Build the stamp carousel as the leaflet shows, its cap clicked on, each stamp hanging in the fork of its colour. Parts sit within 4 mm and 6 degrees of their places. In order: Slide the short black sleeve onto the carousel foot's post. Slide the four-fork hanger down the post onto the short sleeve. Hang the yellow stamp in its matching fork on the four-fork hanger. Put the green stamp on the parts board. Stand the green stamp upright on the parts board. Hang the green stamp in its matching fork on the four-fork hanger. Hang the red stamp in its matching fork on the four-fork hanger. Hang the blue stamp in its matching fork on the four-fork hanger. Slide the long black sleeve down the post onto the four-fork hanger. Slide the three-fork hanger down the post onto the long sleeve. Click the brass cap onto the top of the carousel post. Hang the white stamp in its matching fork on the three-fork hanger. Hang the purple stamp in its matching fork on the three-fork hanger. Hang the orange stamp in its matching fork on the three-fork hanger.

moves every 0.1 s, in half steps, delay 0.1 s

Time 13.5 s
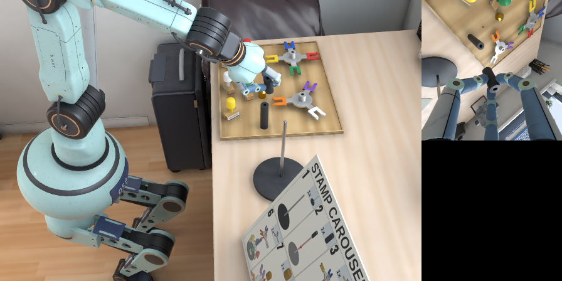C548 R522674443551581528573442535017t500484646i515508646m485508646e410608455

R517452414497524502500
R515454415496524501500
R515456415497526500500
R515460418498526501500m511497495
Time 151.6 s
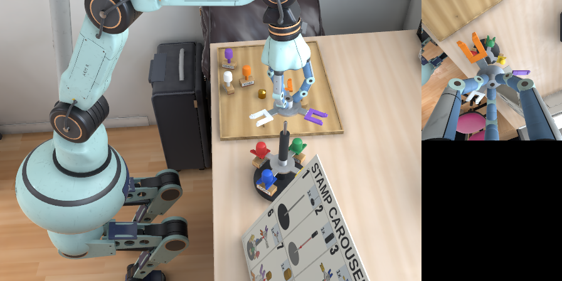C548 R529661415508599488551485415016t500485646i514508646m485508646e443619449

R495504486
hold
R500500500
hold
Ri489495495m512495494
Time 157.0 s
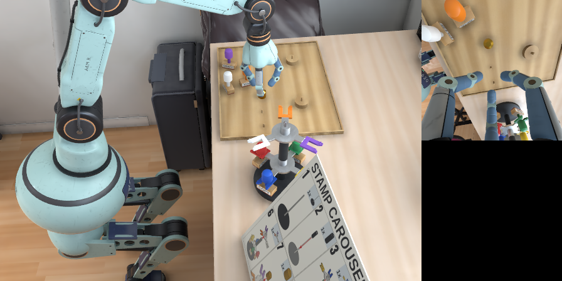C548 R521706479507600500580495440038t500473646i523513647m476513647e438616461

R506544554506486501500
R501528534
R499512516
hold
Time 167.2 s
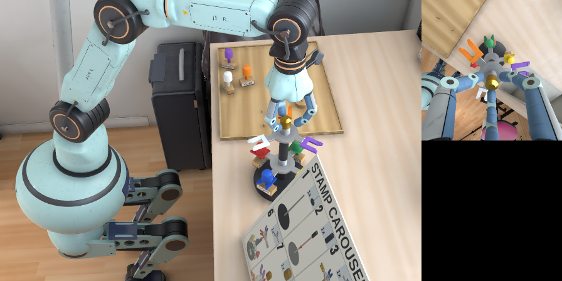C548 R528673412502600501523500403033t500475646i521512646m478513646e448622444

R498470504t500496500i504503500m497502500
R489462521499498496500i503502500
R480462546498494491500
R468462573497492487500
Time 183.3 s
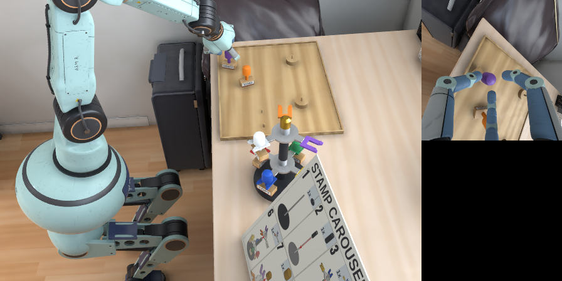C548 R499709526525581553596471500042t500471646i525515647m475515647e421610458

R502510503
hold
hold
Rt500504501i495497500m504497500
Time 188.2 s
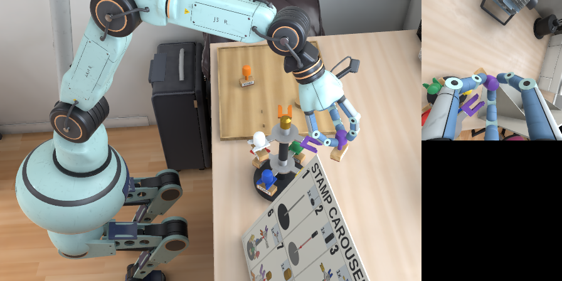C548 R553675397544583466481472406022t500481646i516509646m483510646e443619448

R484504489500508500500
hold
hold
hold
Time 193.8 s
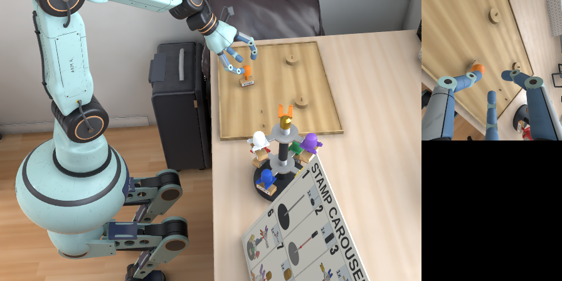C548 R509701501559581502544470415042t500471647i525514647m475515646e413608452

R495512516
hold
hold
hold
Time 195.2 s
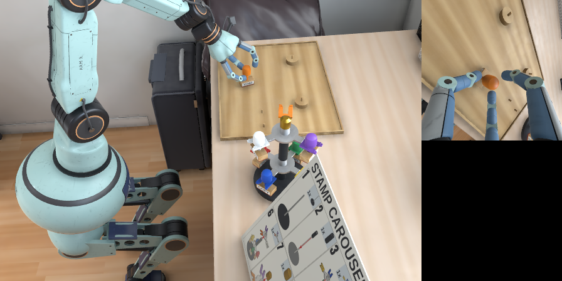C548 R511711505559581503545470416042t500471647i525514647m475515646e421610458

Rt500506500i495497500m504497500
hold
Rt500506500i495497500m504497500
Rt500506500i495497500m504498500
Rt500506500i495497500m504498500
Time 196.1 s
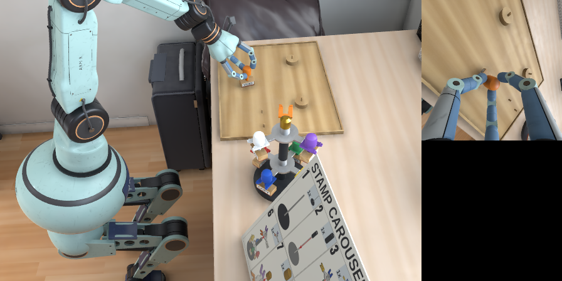C548 R511711505559581503545470416025t500481647i518510647m481511647e421610458

hold
hold
hold
R502488496i492495496
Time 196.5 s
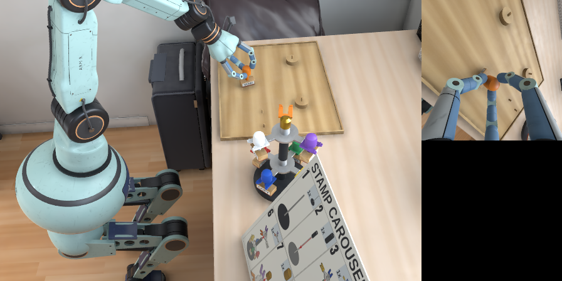C548 R511711505559581503545470416023t500482647i517510647m482511646e421610458

R506476488500502500500t500506497
R514466469500504500500
R521460448501506502500
R526452432501508502500
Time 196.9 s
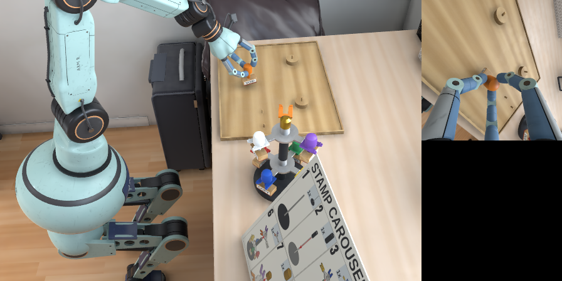C548 R513706500559581502543471415023t500482647i517509646m482510646e416609455

R530448421500508500500
R530448418500510500500
R530448418500514500500
R530452421498520501500
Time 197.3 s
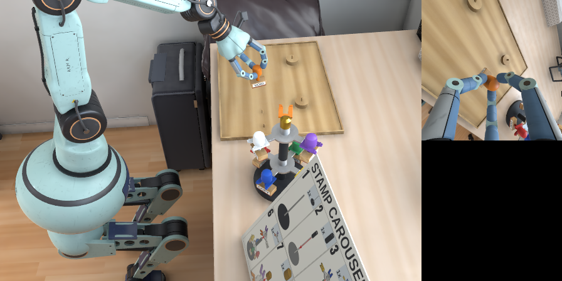C548 R519696485558581499539472412023t500482646i517509646m482510646e411608453

R529456420500524503500t500508497i491495497m509494496
R528458418500528503500i490495496m510494495
R526460416498528501500t500509496m511493494
R527462414498524501500
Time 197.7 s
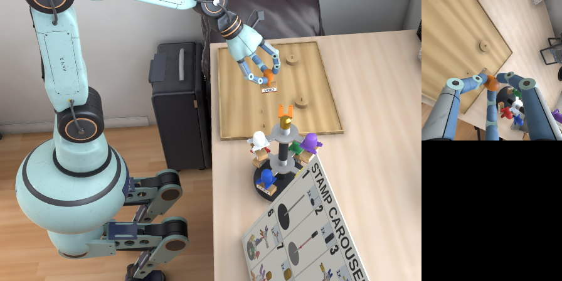C548 R525685465555583489521473406022t500482647i516509646m482510646e410608455

R523464412498518501500i490494495
R519468414498514501500
R517474421498512501500t500507497i491495496m509495496
R512484440500508500500t500506497i492496497m508495496
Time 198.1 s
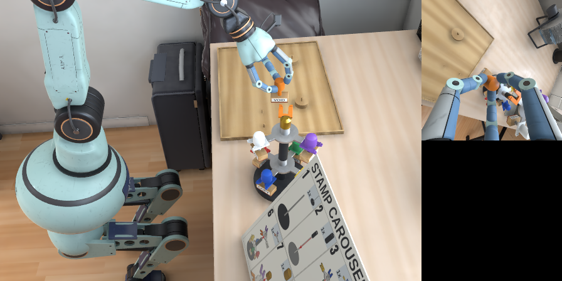C548 R530677446552583482510473404022t500482646i516509646m482510646e413608457

R506490462500506500500i493497497m507495496
R503494480
Rt500506498
Ri493496497
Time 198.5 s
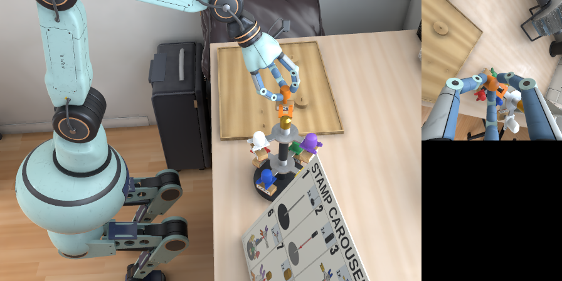C548 R531675439552583480506473404023t500482646i516509646m481510646e414608458

hold
hold
hold
hold
hold
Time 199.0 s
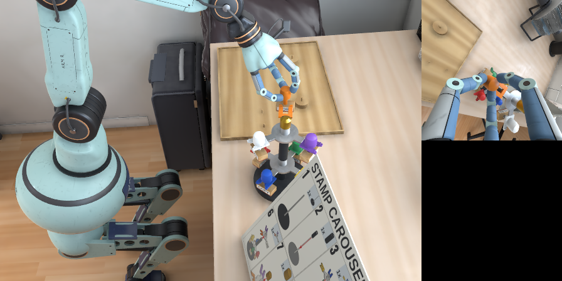C548 R531675439552583480506473404023t500482647i516509646m481510646e414608458

R500502490500498503500
R500502480499494506500
R500502470499494506500
R499500466501496504500
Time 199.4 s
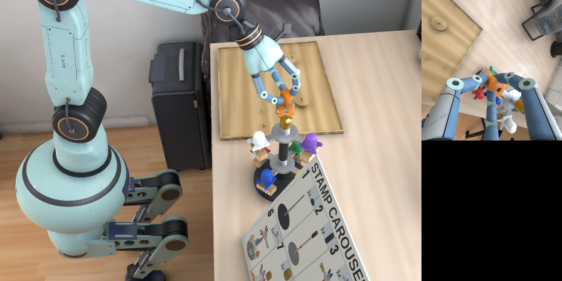C548 R531676436550585481510473404023t500482647i516509646m481510646e415609458

R497500464
R497502467500498503500
R497506477
R499510486i494496497m508496497
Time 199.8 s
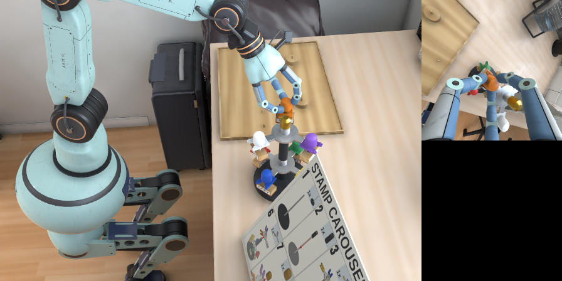C548 R530677429548586482512473404023t500482647i516509646m481510646e417609458

hold
hold
hold
Rt500503499i497498499m504498499
Rt500499500i499500500m500499500
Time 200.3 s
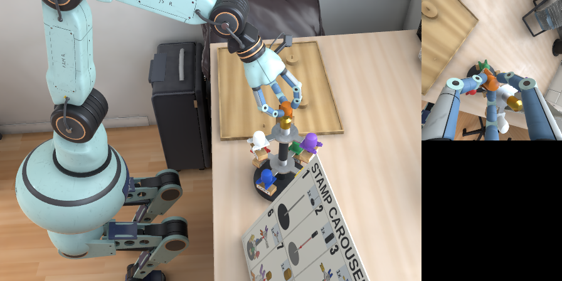C548 R530677428548586482512473404023t500482647i517509646m482510646e417609458

Rt500498500i502501500m498501500
Rt500496500i504502500m496502500
R500502500t500494500i505503500m496503500
hold
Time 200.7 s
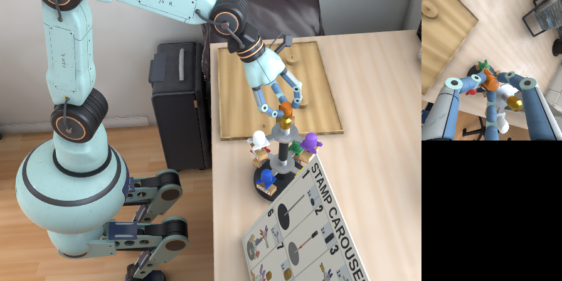C548 R530677428548586482512473404027t500479647i518510647m479511646e417609458

Rm499501500
Rm499501500
hold
hold
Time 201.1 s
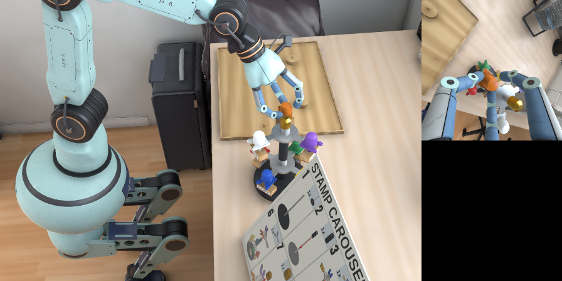C548 R530678428548586482512473404035t500474647i522512647m478513646e417609458

R496486501t500498500i502502500m496502501
R491472505
R484464512m499501501
R478462524500502497500m501500500
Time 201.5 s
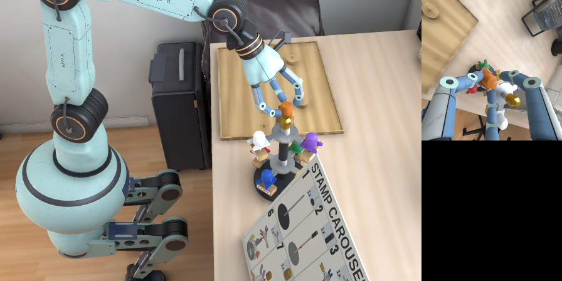C548 R529675428548586482512473404039t500473647i523514647m475514647e415609458

R466460544
R453462560498502497500t500495500i504502500m496502500
R447464566498504494500t500490500i509505500m492504500
R449466562499508488500
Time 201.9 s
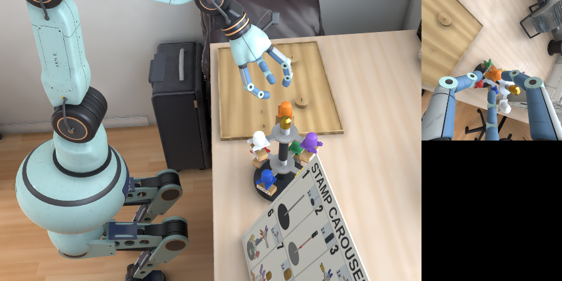C548 R521666439550584480509472405045t500470647i526515647m474516647e401607458

R463476547498506491500
R476486531499504496500
R491494515
R496498505
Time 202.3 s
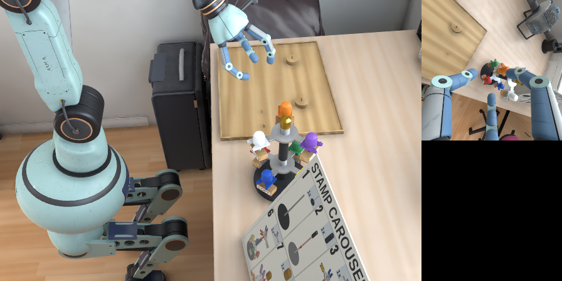C548 R514661447554581477504470405059t500462647i533519647m468519647e394607455

hold
hold
hold
hold
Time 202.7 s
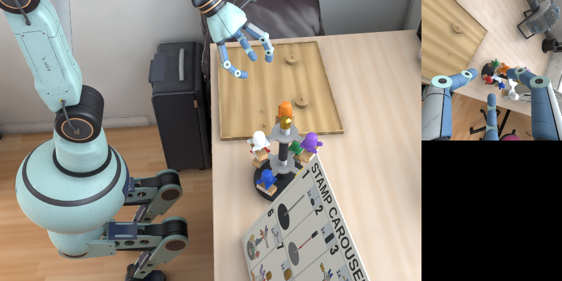C548 R513661448554581477504471404059t500462647i533519647m467519647e393607455

hold
hold
hold
hold
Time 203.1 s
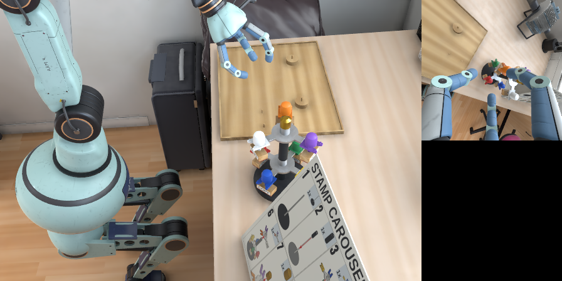C548 R513661448554581477504471404059t500462647i533519647m467519647e393607455

done
